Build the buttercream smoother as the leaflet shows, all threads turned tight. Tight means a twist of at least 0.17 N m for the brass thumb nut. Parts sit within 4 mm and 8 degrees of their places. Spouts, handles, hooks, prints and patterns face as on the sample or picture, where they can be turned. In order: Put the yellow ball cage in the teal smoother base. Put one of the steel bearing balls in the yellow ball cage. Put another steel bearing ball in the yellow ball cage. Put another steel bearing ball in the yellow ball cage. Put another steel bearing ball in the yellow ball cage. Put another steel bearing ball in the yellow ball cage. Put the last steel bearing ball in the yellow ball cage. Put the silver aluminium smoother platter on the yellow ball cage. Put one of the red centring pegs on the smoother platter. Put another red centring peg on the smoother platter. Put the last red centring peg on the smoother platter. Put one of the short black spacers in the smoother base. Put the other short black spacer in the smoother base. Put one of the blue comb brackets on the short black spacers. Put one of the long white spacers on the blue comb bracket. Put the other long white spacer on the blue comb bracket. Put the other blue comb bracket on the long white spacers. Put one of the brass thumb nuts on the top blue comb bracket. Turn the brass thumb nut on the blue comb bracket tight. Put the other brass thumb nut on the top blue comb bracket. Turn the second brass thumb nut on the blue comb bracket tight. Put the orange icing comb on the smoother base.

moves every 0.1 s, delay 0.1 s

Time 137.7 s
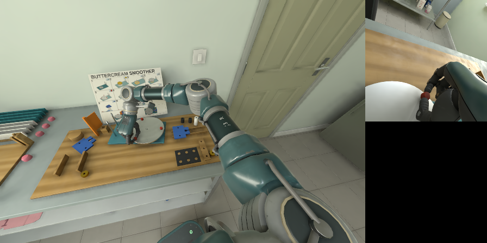C546 R442626338503600499470500405004t519533607i519558608m507545562r490543556l478541551e517560333 E471546

hold
hold
hold
R500501499
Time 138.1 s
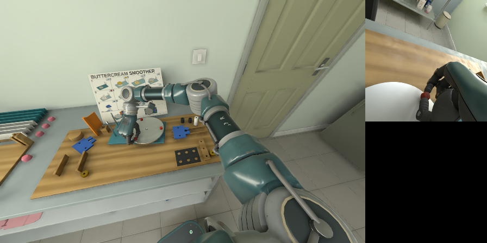C546 R442626338503600499470500405004t519533607i519558608m507545562r490543556l478541551e517560333 E471546

R500503499501500499500
R499505499
R500500499500500500500t499507497i501491494
R500498499500500500500
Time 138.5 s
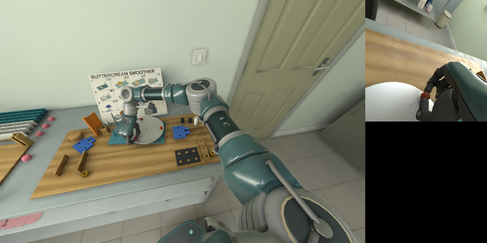C546 R442627338504600500470501405004t519533606i519558608m507545562r490543556l478541551e517560333 E471546

hold
R500500498
hold
hold
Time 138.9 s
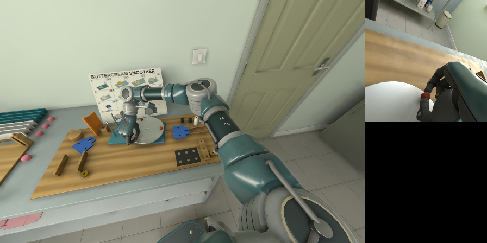C546 R442626338504600500470501405003t518533607i518558608m507545562r490543556l478541551e517560333 E471546

hold
R499497498
R499494498
hold
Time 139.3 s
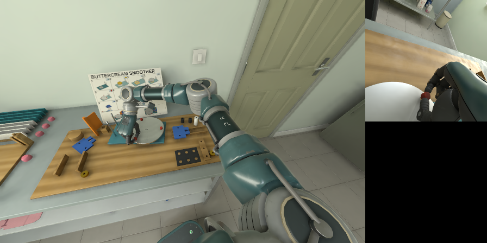C546 R442626338504600500470501405003t518533607i518558608m507545562r490543556l478541551e517559333 E471546

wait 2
R500500499
R500502499501500500500
R500504498502500499500
R500505498
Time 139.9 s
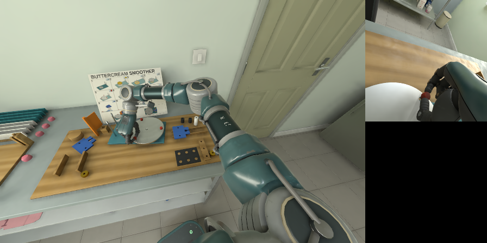C546 R442625338504600500470501405003t518533607i518558608m507545562r490543556l478541551e517559333 E471546

R500505498
R500506499
R500499499
hold
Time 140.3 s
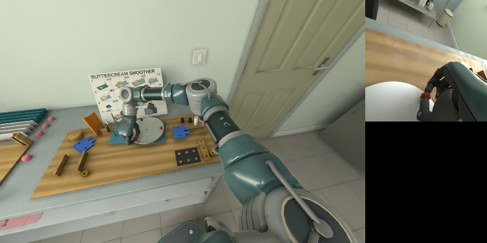C546 R442628338504600502470503405003t518533607i518558608m507545562r490543556l478541551e517560333 E471546

hold
hold
R500500498
hold
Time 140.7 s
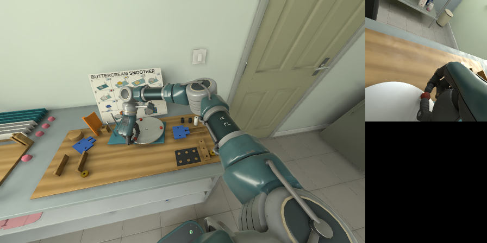C546 R442626338504600502470503405004t518533607i518558608m507545562r490543556l478541551e517560333 E471546

hold
R501500498
R501501497
hold
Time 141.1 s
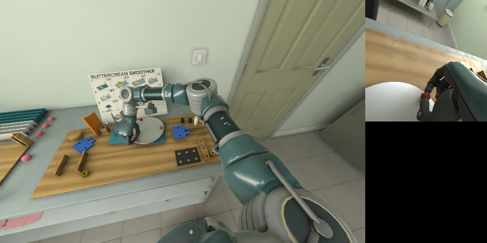C546 R442627338504600502470503405004t518533607i518558608m507545562r490543556l478541551e517560333 E471546

R499501498
R498501498
R499501497
R500501496
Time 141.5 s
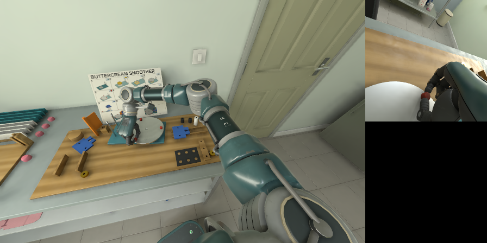C546 R442627338504600502469503405004t518533607i518558608m507545562r490543556l478541551e517560333 E471546

R501501496
hold
R501500497
R501500498
